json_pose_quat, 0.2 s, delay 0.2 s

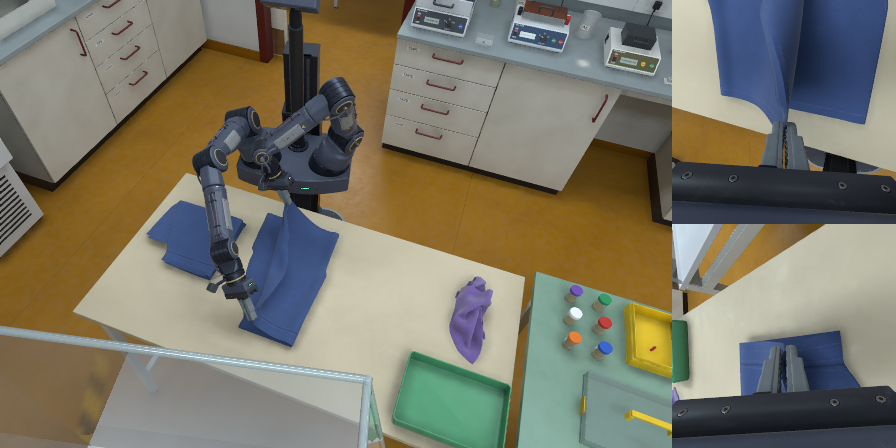R 787 -22 64, 55 43 -72, -20 -76 -61, 5. L 349 19 133, 9 36 -93, -23 -90 -38, 3. Base. Camera 1479 257 1410, -63 -3 -77, -10 99 5
{"right": {"position": [0.787, -0.022, 0.064], "rotation": [0.289, -0.907, 0.185, -0.243], "gripper": 0.005}, "left": {"position": [0.349, 0.019, 0.133], "rotation": [0.190, -0.974, 0.122, -0.023], "gripper": 0.003}, "base": [0.000, 0.000, 0.000]}

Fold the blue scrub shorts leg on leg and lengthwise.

{"right": {"position": [0.787, -0.027, 0.055], "rotation": [0.289, -0.907, 0.186, -0.242], "gripper": 0.007}, "left": {"position": [0.340, -0.012, 0.100], "rotation": [0.185, -0.975, 0.121, -0.025], "gripper": 0.000}}
